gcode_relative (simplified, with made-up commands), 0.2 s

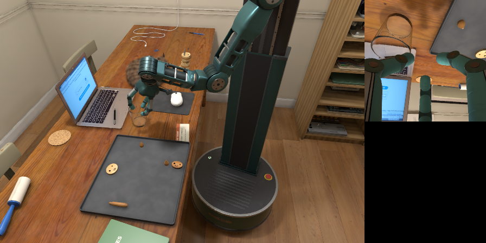R 309 -400 144, 20 -35 -91, 98 5 19, 40, tips 0 -28 152, 25 14 152, -25 14 152. Base. Camera 1001 140 827, -67 -33 -67, -42 91 -2

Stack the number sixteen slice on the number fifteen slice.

M100 (base) 12.5 0.0 0.0
